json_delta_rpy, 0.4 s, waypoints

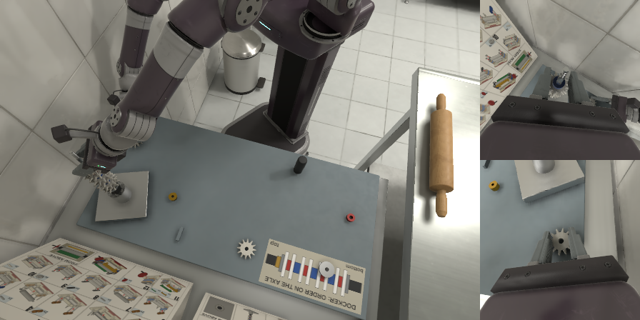R 594 -48 36, 50 55 -67, 74 -67 0, 33. L 717 106 268, 63 -39 -67, -52 -85 0, 35. Base. Camera 593 533 849, -26 -33 -91, -80 61 1

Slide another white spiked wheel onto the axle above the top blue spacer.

{"right": {"position": {"x": 0.2, "y": -0.1, "z": 7.2}, "rotation": {"roll": -0.1, "pitch": 0.3, "yaw": -0.1}, "grip": 0.34}, "left": {"position": {"x": -7.7, "y": 4.1, "z": 1.0}, "rotation": {"roll": 0.0, "pitch": -0.3, "yaw": 0.2}}, "base": {"forward": 0.2, "left": 0.8, "turn_left": 0.0}}
